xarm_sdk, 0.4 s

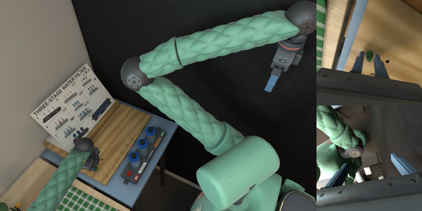R 102 -362 1523, 0 0 -100, 0 -100 0, 110. L 715 45 919, 0 0 -100, 27 -96 0, 26. Base. Camera 133 316 2059, 34 -54 -77, -86 -51 -2
right.set_servo_cartesian([102.3, -362.2, 1522.9, 180.0, 0.1, 0.0])
right.set_gripper_position(850)
left.set_servo_cartesian([715.4, 44.9, 918.9, -179.9, 0.0, 15.5])
left.set_gripper_position(204)
base.move(0.0, 0.0, 0.0)

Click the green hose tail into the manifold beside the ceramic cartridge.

right.set_servo_cartesian([102.6, -362.3, 1522.8, 180.0, 0.1, 0.0])
left.set_servo_cartesian([715.9, 45.0, 919.4, -180.0, 0.1, 15.5])
left.set_gripper_position(3)
